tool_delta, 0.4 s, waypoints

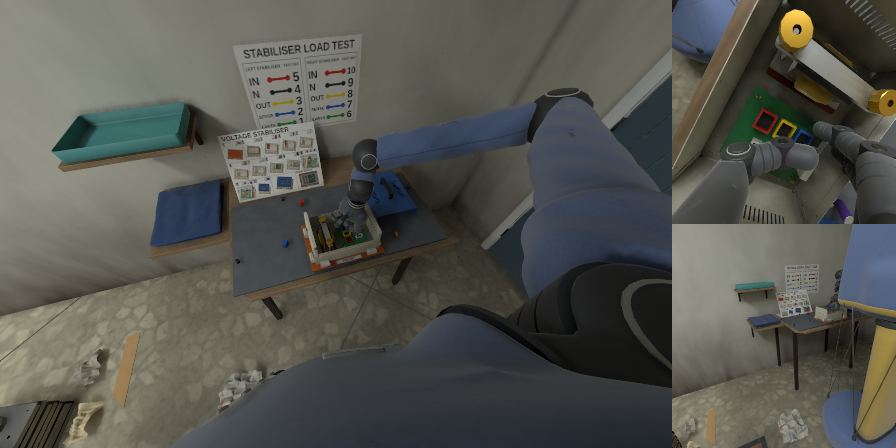R 48 731 521, -10 99 9, -69 -14 71, 17, tips 0 22 139, 15 47 178, -15 76 179. Base. Head -17 53. Camera 1582, 0 80 60, 100 0 0

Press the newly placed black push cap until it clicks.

R513486492502516500499t500500501i500500500m500500500 E500500
